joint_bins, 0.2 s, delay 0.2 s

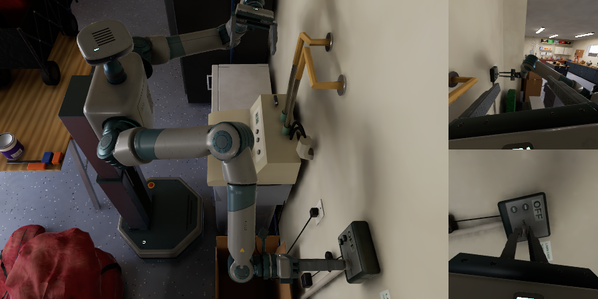R joints 120 10 122 100 150 91 -17, 729 -617 1388, 100 0 0, 0 -35 94, 25. L joints 75 29 -24 106 -62 67 -1, 528 30 1592, -7 -100 -7, -97 5 22, 128. Torso joints 877. Camera 425 -829 2288, 0 55 -84, 100 -1 0

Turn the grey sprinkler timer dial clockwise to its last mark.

128 128 128 128 128 128 128 50 128 128 128 128 128 128 128 255 128
